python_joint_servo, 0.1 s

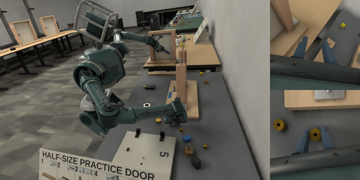R joints 73 48 -87 82 111 -70 -76, 492 -194 756, -11 50 -86, 98 21 -1, 29. L joints 56 120 -67 125 59 -38 57, 374 553 935, 70 31 -65, 41 -91 1, 38. Torso joints 281. Base. Camera 568 -900 1378, -32 82 -48, 95 29 -14
right.servo_j([1.276, 0.846, -1.510, 1.435, 1.929, -1.222, -1.328])
right.gripper.move(0.029)
left.servo_j([0.981, 2.100, -1.161, 2.190, 1.028, -0.655, 0.988])
left.gripper.move(0.038)
torso.move(0.281)
base.move(0.000, 0.000, 0.000)

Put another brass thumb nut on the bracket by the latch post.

right.servo_j([1.289, 0.849, -1.519, 1.440, 1.936, -1.223, -1.325])
right.gripper.move(0.001)
left.servo_j([0.981, 2.099, -1.163, 2.190, 1.026, -0.654, 0.989])
